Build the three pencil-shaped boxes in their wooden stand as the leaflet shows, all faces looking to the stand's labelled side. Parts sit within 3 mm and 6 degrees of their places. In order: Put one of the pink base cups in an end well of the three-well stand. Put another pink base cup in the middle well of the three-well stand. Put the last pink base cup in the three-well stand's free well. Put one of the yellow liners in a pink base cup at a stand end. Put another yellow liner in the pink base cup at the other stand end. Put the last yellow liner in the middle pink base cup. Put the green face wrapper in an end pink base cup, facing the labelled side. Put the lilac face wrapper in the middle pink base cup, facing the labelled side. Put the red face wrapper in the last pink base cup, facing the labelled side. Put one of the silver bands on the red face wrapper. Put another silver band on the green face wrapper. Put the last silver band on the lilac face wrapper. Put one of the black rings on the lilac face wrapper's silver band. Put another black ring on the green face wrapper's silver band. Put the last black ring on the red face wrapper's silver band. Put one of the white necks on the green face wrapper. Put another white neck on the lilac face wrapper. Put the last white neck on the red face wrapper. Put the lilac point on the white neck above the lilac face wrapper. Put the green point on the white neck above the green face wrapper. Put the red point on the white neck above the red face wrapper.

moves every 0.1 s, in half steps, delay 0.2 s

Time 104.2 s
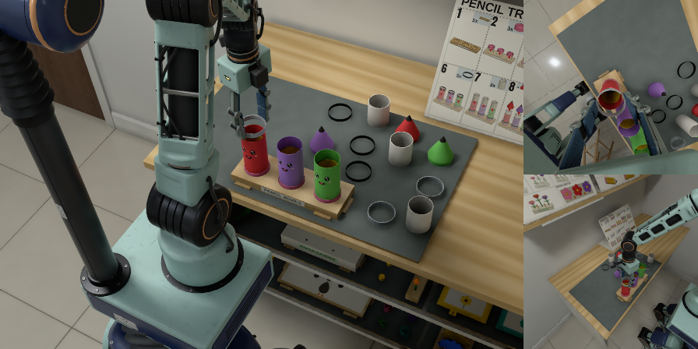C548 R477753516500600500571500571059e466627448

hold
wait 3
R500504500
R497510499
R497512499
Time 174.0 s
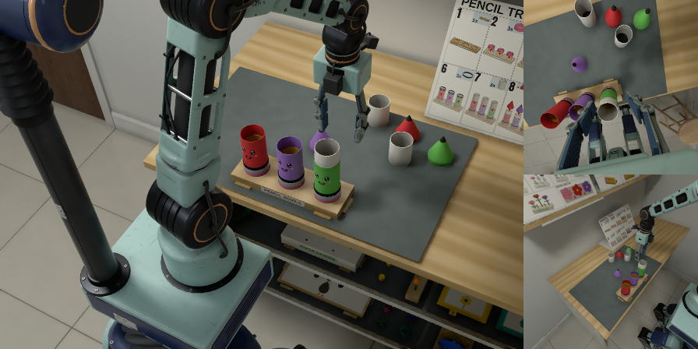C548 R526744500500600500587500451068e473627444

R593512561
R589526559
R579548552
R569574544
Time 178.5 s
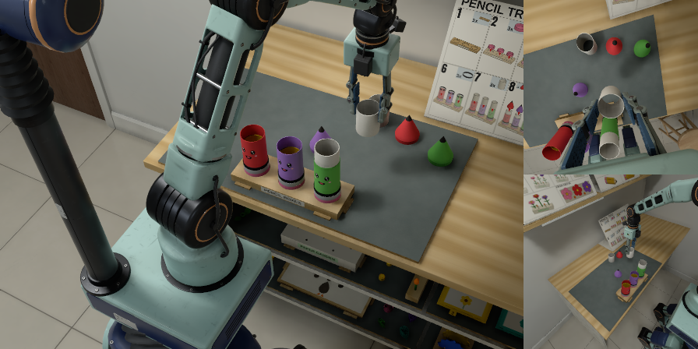C548 R538746515501600501587500450051e485634458

R413444478
R405458475
R402478473
R407500475
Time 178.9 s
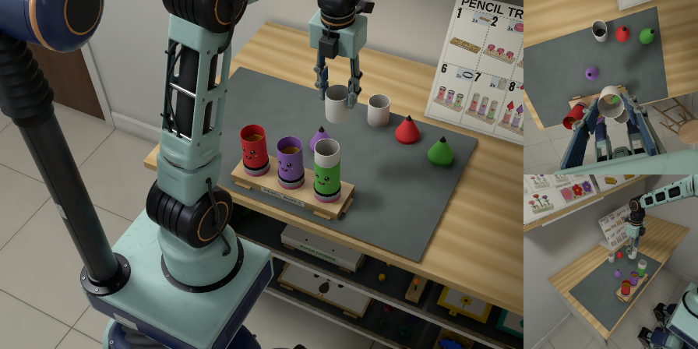C548 R520732511501600501587500450051e471627446

R426528481
R446548486
R471554492
R487548497
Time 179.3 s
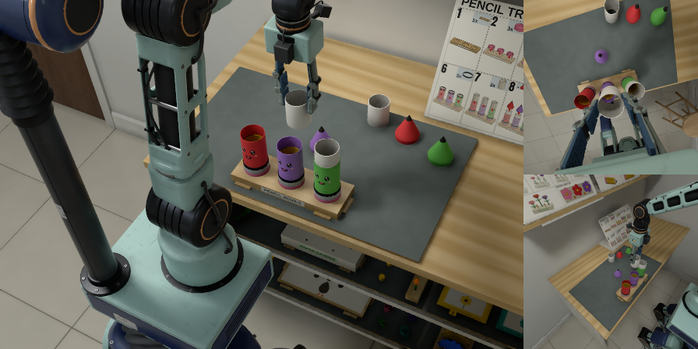C548 R501731506501600501587500450051e462624436

R497534499
R499520498
R500508500
R500504500
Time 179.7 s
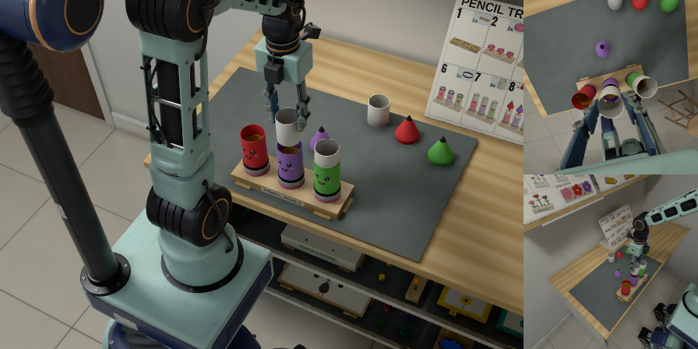C548 R497741505500600500587500451051e463624439

hold
hold
hold
hold
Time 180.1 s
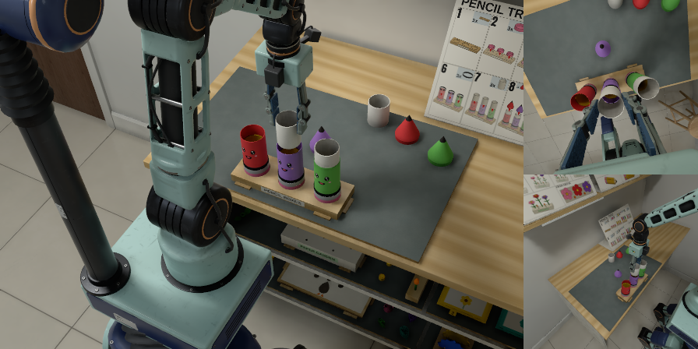C548 R497742505500600500587500450051e463625439

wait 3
R500506500
R499510498
R499512498
R499512498
R500512500
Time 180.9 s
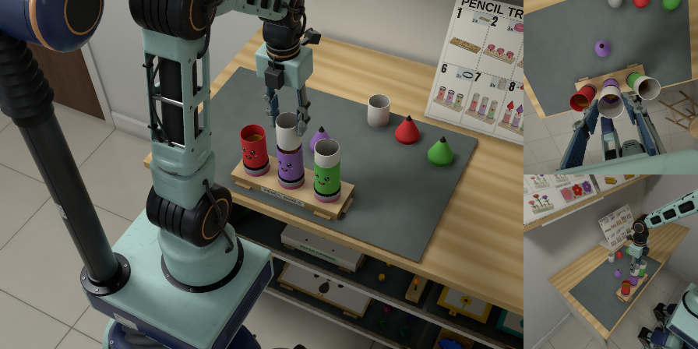C548 R497744505500600500587500451051e464625440

R500514500
R498518501
R498522501
R500526500
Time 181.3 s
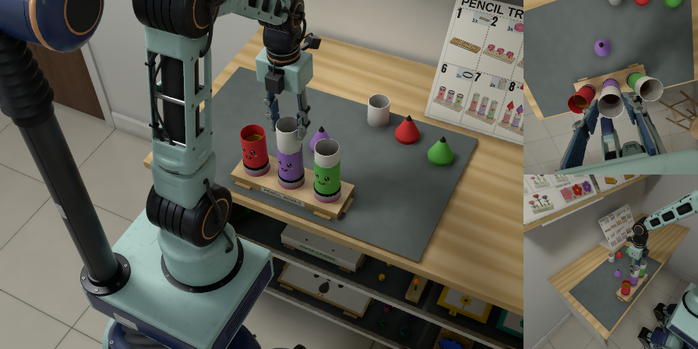C548 R497747505500600500587500450051e465625441

R500526500
R500522500
R500514500
hold
